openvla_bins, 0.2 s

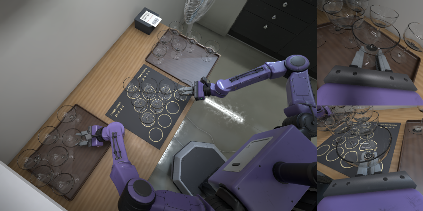R 127 -73 950, -93 6 37, 7 -95 32, 11. L -386 166 839, -92 22 31, -12 -94 31, 36. Base. Camera 910, 6 -32 -95

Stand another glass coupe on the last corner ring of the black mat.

128 128 129 128 128 128 1 123 129 129 128 128 128 97 128 128 128
